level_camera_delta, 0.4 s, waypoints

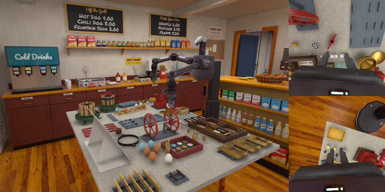R 129 351 2415, 0 100 0, 78 0 -63, 18. L 241 452 1565, 0 100 1, -36 -1 93, 50. Base. Camera 621, 0 22 98, 100 1 0

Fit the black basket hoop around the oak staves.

R500500500500500500500 L498580467499495500500
